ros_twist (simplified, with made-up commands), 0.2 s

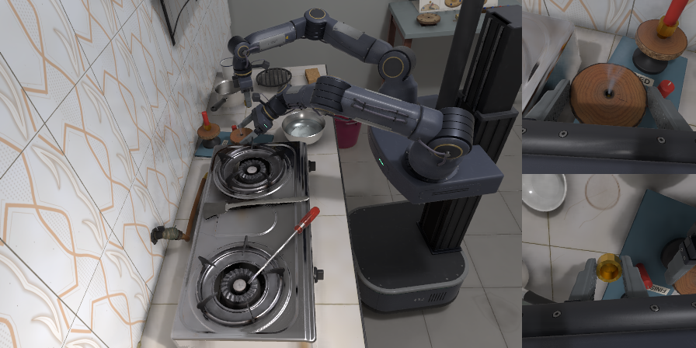R 600 -306 140, -1 0 -100, -8 100 0, 29. L 636 -159 96, 82 3 -57, 4 -100 0, 92. Base. Camera 569 955 932, 1 -73 -69, -99 8 -11

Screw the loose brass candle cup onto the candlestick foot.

right_twist: {linear: {x: 0.000, y: 0.000, z: 0.000}, angular: {x: 0.00, y: 0.00, z: 0.00}}
right_gripper: {position: 0.000}
left_twist: {linear: {x: 0.000, y: 0.000, z: 0.000}, angular: {x: 0.00, y: 0.00, z: 0.00}}
left_gripper: {position: 0.082}
cmd_vel: {linear: {x: 0.000, y: 0.000}, angular: {z: 0.00}}
